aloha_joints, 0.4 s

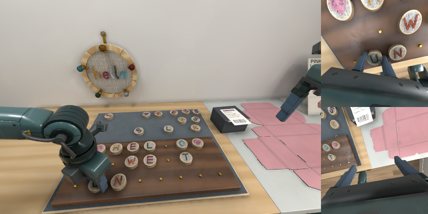R joints 140 79 -106 113 -73 111 -144, 353 -382 228, 13 -1 -99, -1 -100 1, 110. L joints 113 47 -112 132 -81 76 -127, 326 158 41, -1 0 -100, -47 -88 0, 41. Torso joints 263. Base. Camera 119 -6 413, 85 -6 -53, -7 -100 0
[1.971, 0.819, -1.958, 2.300, -1.419, 1.331, -2.225, 0.37, 2.445, 1.378, -1.853, 1.974, -1.270, 1.930, -2.510, 1.00, 0.263, 0.000, 0.000, 0.000]

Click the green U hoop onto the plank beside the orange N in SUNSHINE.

[1.976, 0.820, -1.949, 2.297, -1.403, 1.339, -2.230, 0.46, 2.446, 1.379, -1.853, 1.976, -1.271, 1.930, -2.510, 1.00, 0.264, 0.000, 0.000, 0.000]
